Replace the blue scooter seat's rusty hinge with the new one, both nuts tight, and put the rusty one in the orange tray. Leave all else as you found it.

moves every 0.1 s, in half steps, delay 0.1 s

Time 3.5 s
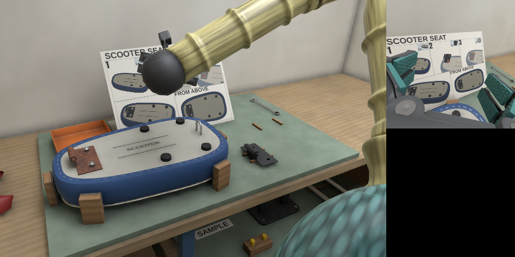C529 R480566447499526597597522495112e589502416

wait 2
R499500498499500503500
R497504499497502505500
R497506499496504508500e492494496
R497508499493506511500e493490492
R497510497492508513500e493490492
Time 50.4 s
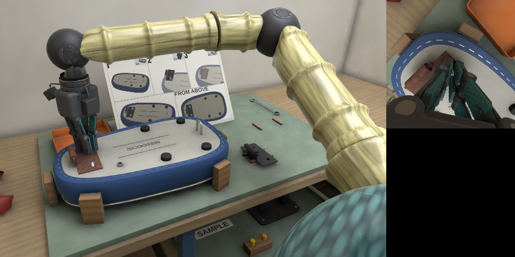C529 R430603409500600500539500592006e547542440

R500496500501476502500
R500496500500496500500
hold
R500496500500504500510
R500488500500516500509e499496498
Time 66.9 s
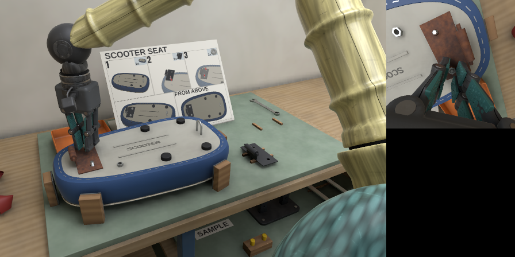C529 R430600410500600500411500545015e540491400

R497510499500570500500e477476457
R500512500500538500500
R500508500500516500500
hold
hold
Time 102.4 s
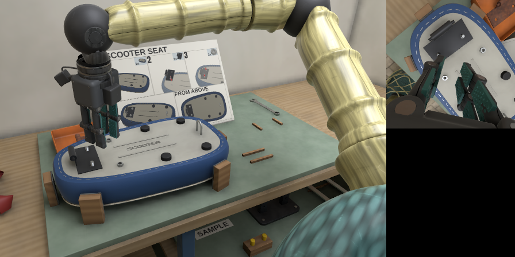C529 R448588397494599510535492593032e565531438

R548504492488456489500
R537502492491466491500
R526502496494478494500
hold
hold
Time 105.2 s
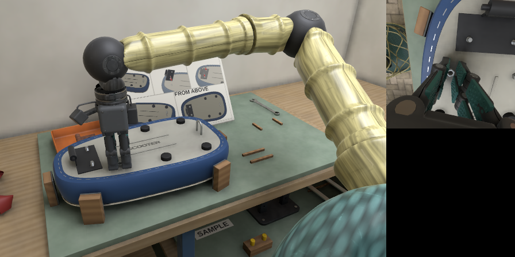C529 R453604394500600500479500598008e564542443

hold
hold
R499496498
R499490498
R500480500
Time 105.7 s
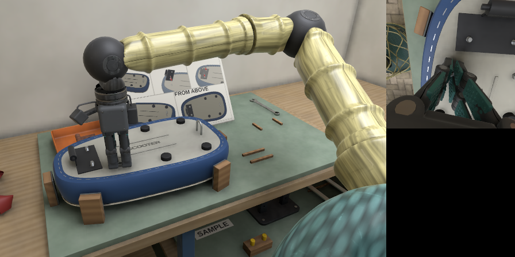C529 R453603394500600500479500598006e564542443

R500472500e501496497
R491468497500504500500
R472468497500512500500
R452474495500520500500
R437488494500528500500
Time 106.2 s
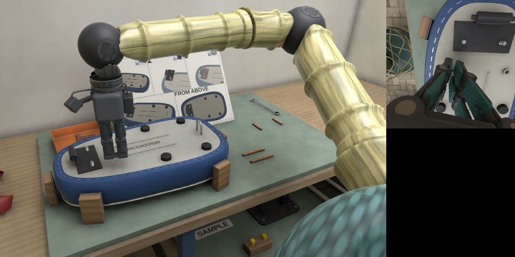C529 R449596394500600500485500599006e559538440

R439502495500526500500
R457512497501518502500
R478516499501510502500e479510501
R493518498
R497516499
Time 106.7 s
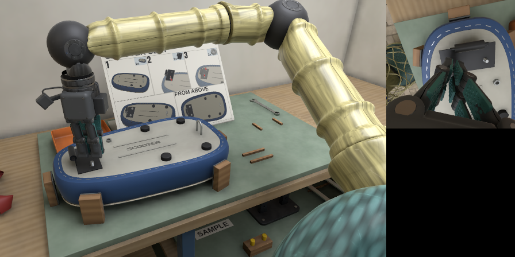C529 R438597393500600500502500600006e550537439

R500510500
R500506500
hold
hold
hold
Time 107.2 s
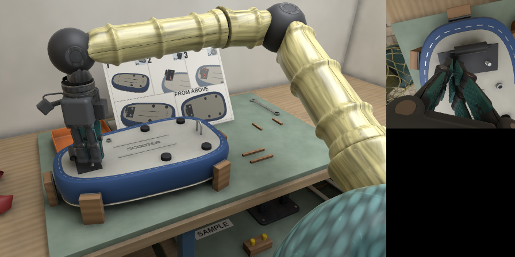C529 R437600393500600500502500600006e550538439

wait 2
R500502500
R500504500500502500500
R499508498
R499508498
R500508500
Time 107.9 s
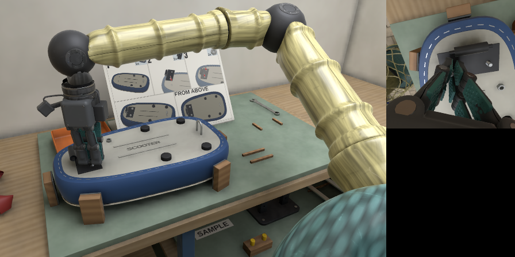C529 R437601393500600500503500600006e549538439

R500508500
hold
R500500500
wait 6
R500500500500508500500
R500500500500544500500
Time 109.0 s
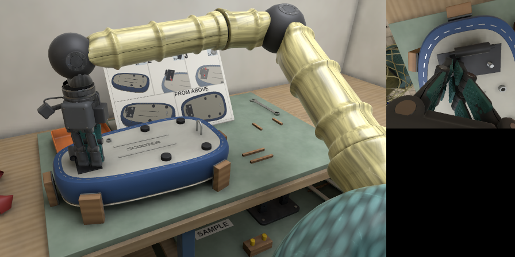C529 R437602393500600500505500600006e549538439

R500500500500582500500e504474488
R500500500500602500500
R500500500500604500500e503466484
R500500500500604500500
R500500500500604500500e503466482
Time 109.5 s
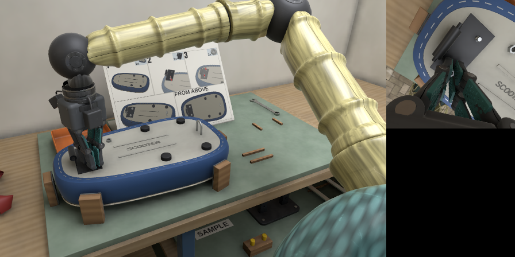C529 R437602393500600500582500558006e550529435

R500500500500606500500
R500500500500606500500e503464478
R500500500500604500500
R500500500500604500500e502460474
R500500500500604500500
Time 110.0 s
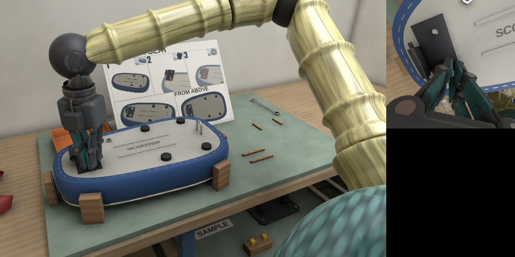C529 R438602393500600500593500462006e551519429

R500500500498606501500e500456468
R500500500498608501500
R500500500499610498500e496454463
R499500498499610498500
R499500498500612500500e494448451
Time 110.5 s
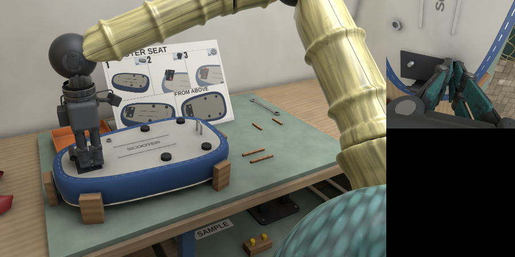C529 R438602394500600500515500401006e550506418

R501500497500614500500
R501502497497614499500e489446442
R499502498499614498500e485446437
R499502498499614498500
R499502498499614498500e479446425
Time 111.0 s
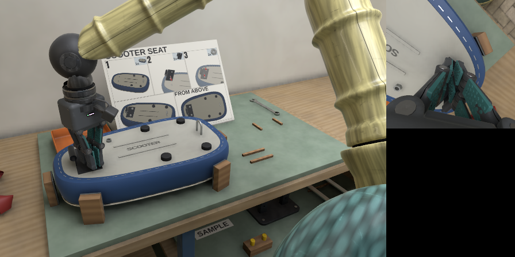C529 R438602394500600500419500441006e546491402

R499502498499616498500
R499502498499616498500e473452414
R499502498499614498500
R499502498500614500500e466460406
R499502498499614498500
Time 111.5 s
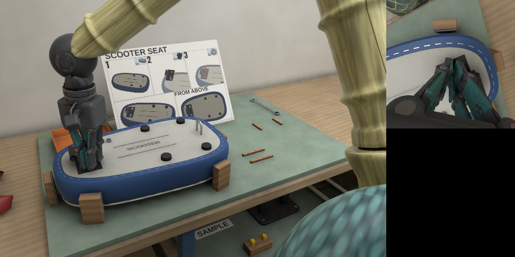C529 R438602394499600500411500546006e539478378

R499504498499614498500e458472400
R499504498499616498500
R499504498499614498500e452484396
R499504498499614498500e449490399
R499504498499612498500e448498401
